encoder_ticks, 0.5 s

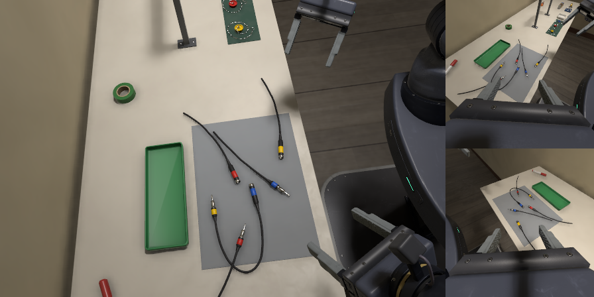R joints 15 -3 -6 126 44 49 66, 384 -193 217, 43 66 -62, 86 -51 6, 82. L joints 19 2 2 113 40 55 76, 431 199 253, 39 -69 -61, -88 -48 -2, 82. Torso joints 528. Camera 576 309 795, 3 -46 -89, -99 10 -9
2213,2011,1980,3482,2550,2603,2797,82,2262,2073,2071,3335,2505,2676,2914,82,528

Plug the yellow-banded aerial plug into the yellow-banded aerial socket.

2195,2185,2003,3444,2602,2558,2678,59,2215,2326,2101,3165,2485,2644,2874,59,528
